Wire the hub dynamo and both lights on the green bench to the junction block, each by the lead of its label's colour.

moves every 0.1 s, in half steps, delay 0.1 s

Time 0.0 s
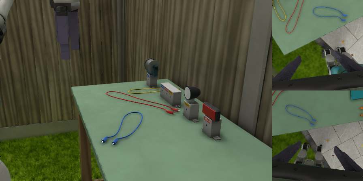C519 R452546467500600500500500400128e412492405 L429548549500600500500500400128e369489594

hold
B504500500
B513500500
B526500500
B539500500
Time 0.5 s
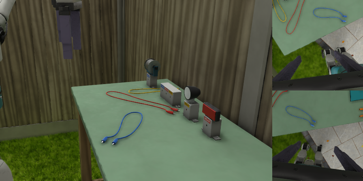C519 R456546467501600500500500400128e414492405 L432548549501600500500500400128e371489594

B549500501
B555500501
B559500500
B560500500
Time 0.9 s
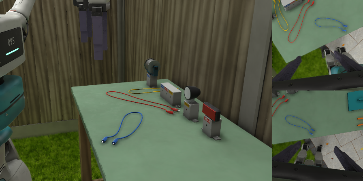C519 R479546467500600500500500400128e435492405 L455548549500600500501500400128e392489594

B559500501
B554500501
B547500500
B537500500
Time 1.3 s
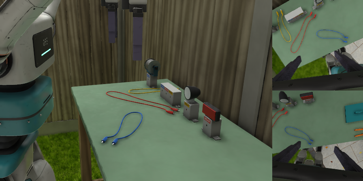C519 R505547468500600500501500400128e461492406 L481548550500600500501500400128e418489594

B525500500
B512500500
hold
hold
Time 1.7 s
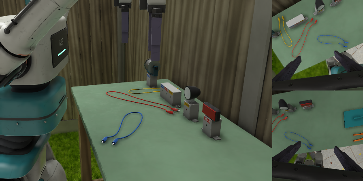C519 R514547468500600500501500400128e473492406 L491548550500600500501500400128e430489594

hold
hold
hold
hold
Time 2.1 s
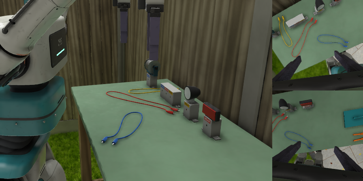C519 R514547468500600500501500400128e473492406 L490548550500600500501500400128e430489594

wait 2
L500502496497498501500
L499502488491494500500
L500504482487490500500
L499504475482486500500e488504506
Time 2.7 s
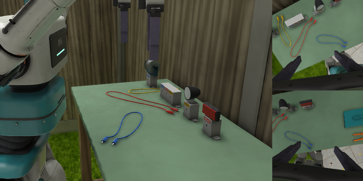C519 R514546468500600500501500400128e473492406 L490549548500600497503497400128e430490595

L499502469478480500500e486504507
L501498461472476502500e486508511
L503496453465472503500e486512515
L505490447460466505500e482516518
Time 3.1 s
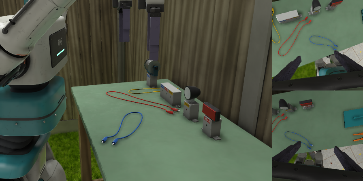C519 R514546468500600500501500400128e473492406 L490549541501598480517480404128e427491597

L509482444456462508500e480518519
L514472442451458510500e480522519
L520462441444452515500e478524523
L527450444440448520500e480528524
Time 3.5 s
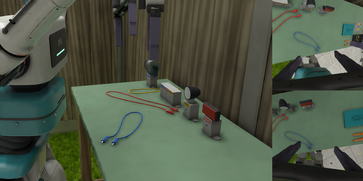C519 R514547468500600500501500400128e473492406 L492545529506586449545452425128e423495601

L537436451437446525500e480530524
L546426464432444532500e480534524
L556420480424442539500e479538525
L564416500419440545500e481542526
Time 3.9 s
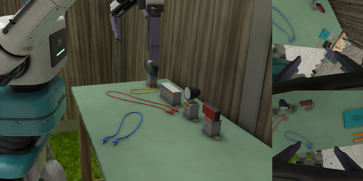C519 R514547468500600500501500400128e473492406 L500531518520555419578441479128e419501606

L573418524415440552500e481546526
L581428548412442560500e484548524
L589448569407444569500e489550523
L591476588402446575500e491554523
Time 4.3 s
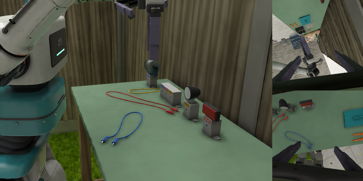C519 R514547468500600500501500400128e473492406 L519512525552507415586497552128e414513612

L589510600399448581500e494558522
L583550604397452586500e498558519
L571592596396454592500
L555626580393458598500
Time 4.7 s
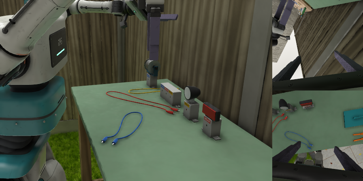C519 R514546468500600500501500400128e473492406 L536516545579493439545575549128e414522615

L540618561392464592500
L529570545393470575500
L527522537396472559500
L526494530397476548500
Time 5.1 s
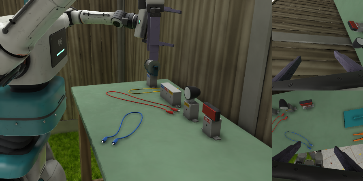C519 R514546468500600500501500400128e473492406 L546538559591512461476593473128e416534618

L523486522397478544500
L519484511399482545500e538552500
L515482501399488545500e537546496
L510484489400492547500e539540492
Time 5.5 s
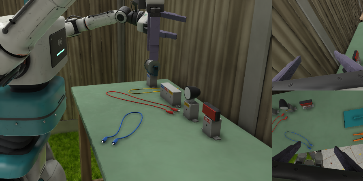C519 R514546468500600500501500400128e473492406 L550536563592517464461532414128e423546618

L508506475407496555500e547540489
L515554460442502552500e553534486
L518592453488510539500e551520487
L513606453513514528500e544506488
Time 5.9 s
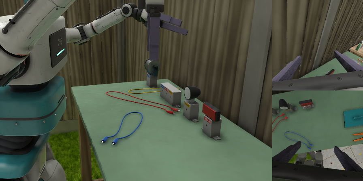C519 R514547468500600500501500400128e473492406 L553540558585526454466459415128e434555616

L505604453519516525500e542502487
L498598453522518524500e543500485
L495592455524520525500e543496485
L489586462525520523500e544490483
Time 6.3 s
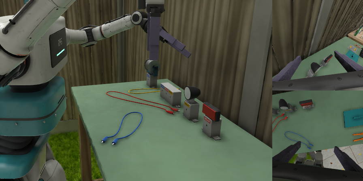C519 R514546468500600500501500400128e473492406 L555563547571549449464462415128e444556613

L487580467524520520500e542488482
L484574473524518518500e536484484
L481566480526518519500e537482482
L479560488527516517500e535476483
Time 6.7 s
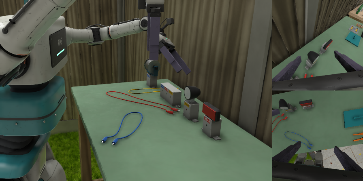C519 R514546468500600500501500400128e473492406 L552581539553569450456472415128e453553609

L480554495525516517500e529474485
L481546502524514514500e527478484
L482540509524512514500e525476485
L483536512523512513500e522476486
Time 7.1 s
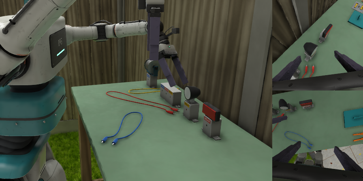C519 R514546468500600500501500400128e473492406 L547593538538583460449483416128e459548605

L484530515521510512500e519480487
Re498498499 L485524517520510509500e517480488
L489520519518508509500e511480490
L490516517516506508500e511480490
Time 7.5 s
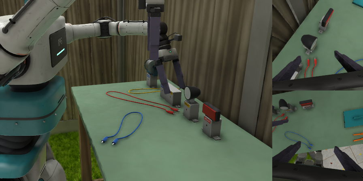C519 R514547468500600500501500400128e473492406 L544600541527592472442492419128e464543603

L490512517514506507500e508484493
L492508516513504506500e508486493
L495506515511502505500e508488493
L497504512507502503500e504490495
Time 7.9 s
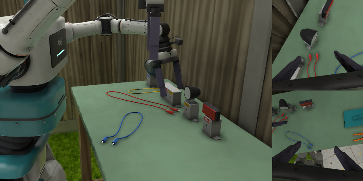C519 R514546468500600500501500400128e473492406 L542603545521596481439498421128e466539601

L497502507504502502500
L498502504
L499502502502500501500
L500500500
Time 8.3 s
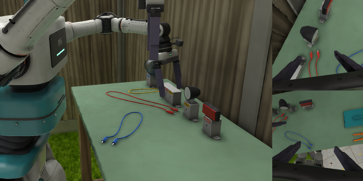C519 R514546468500600500501500400128e473492406 L541604547519597485438500421128e466538600

hold
hold
L500518500500500500460
L500536500500500500460
